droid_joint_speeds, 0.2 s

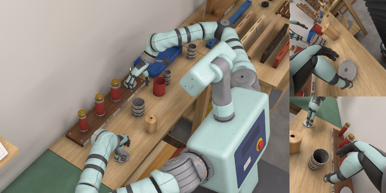R joints 91 73 -69 107 126 -60 6, 524 -132 121, -15 9 -98, 47 88 0, 62, tips 13 3 105, 18 76 106, 4 80 106. L joints 59 72 -49 129 105 -63 -1, 418 131 36, 1 -1 -100, -13 99 -1, 69, tips 12 1 104, 18 -80 106, 3 -80 106. Torso joints 131. Base. Camera -168 884 1350, 38 -58 -72, -82 -57 3

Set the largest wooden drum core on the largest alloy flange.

[0.07, -0.05, -0.01, 0.72, -0.47, 0.13, 0.25, 0.29, 0.000, 0.002, 0.000, 0.004, 0.001, 0.000, 0.002, -0.011, 0.000, 0.00, 0.00, 0.00, 0.00, 0.00, 0.00, 0.00, 0.15, 0.000, 0.000, 0.000, 0.000, 0.000, 0.000, 0.000, 0.000, 0.000, 0.000, 0.000, 0.000, 0.00]
